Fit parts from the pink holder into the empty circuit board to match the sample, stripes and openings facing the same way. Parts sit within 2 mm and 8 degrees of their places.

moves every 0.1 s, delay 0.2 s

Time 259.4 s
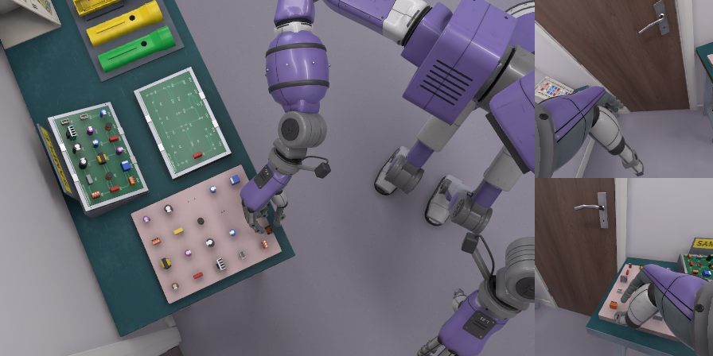C579 R502803287516581444409490459010t515529624i515564625m506543575r490540566e518753398 L574758239500600500553500585096t515512623i521394624m504394625r487393622e654726230

R500509501494500498500
R500508500
R500506500499500500500
R500506500
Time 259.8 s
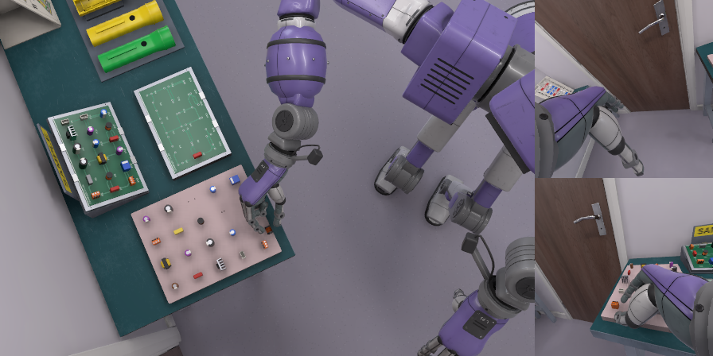C579 R502805287521571433409489460010t515529624i515564625m506543575r490540566e521757402 L574758239500600500553500585096t515512623i521394624m504394625r487393622e654726230

R500509501
R500510500
R500508500
R500506500
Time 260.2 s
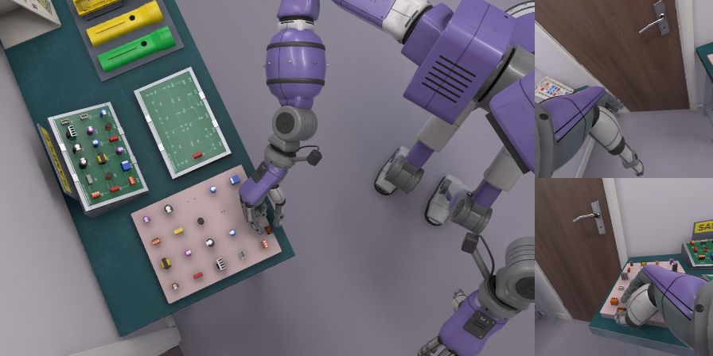C579 R502808287521570432409489460010t515529624i515564625m506543575r490540566e521758401 L574758239500600500553500585096t515512623i521394624m504394625r487393622e654726230

R500504500
hold
hold
hold
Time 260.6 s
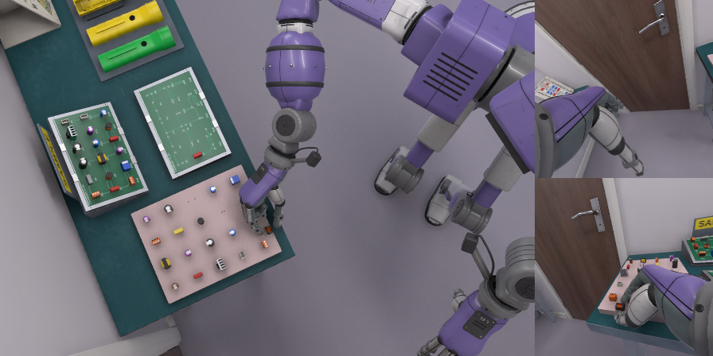C579 R502811287521570432409489460010t515529624i515564625m506543575r490540566e521759401 L574758239500600500553500585096t515512623i521394624m504394625r487393622e654726230

Rt500505500i500496500
hold
Rt500505500i500495500
Rt500505500i499500500
Rt500504500i500501500
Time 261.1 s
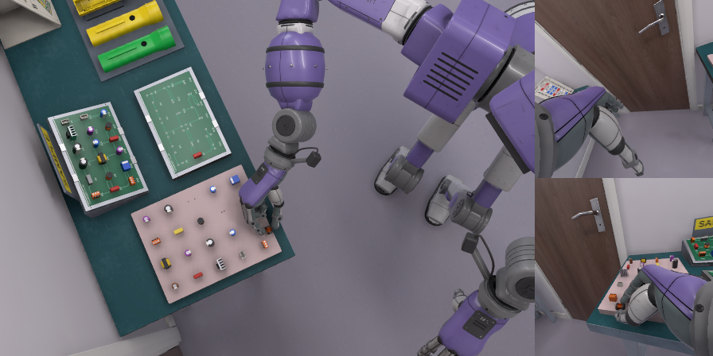C579 R502811287521570432409489460005t515533624i516561626m506543575r490540566e521759401 L574758239500600500553500585096t515512623i521394624m504394625r487393622e654726230

hold
Rt500502499i501495499m500500498r500500499
Rm500500497r500500497
Rt500502499i500494499m500500497
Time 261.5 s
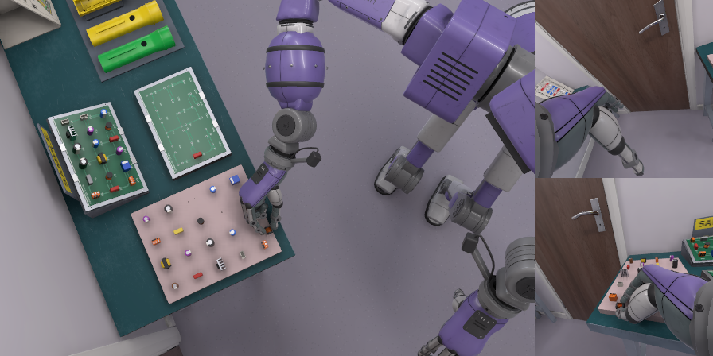C579 R502811287521570432409489460002t515536625i516562626m506544575r490540566e521759401 L574758239500600500553500585096t515512623i521394624m504394625r487393622e654726230

Rm500500497r500500497
hold
Rm500500498
R500500500
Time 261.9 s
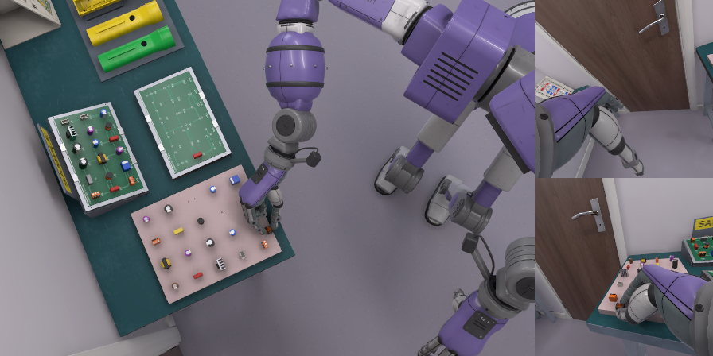C579 R502811287521570432409489460002t515535624i516560626m506544570r490541562e521759401 L574758239500600500553500585096t515512623i521394624m504394625r487393622e654726230

R500499500
R500496500
R500492500
R500489500
R500488500
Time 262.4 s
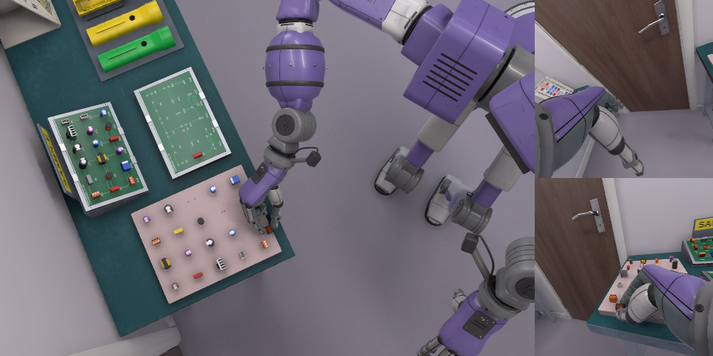C579 R502810287521570432409489460002t515535624i516559626m506544570r490541562e521758401 L574758239500600500553500585096t515512623i521394624m504394625r487393622e654726230

R500490500
R500493500
R500497500
hold
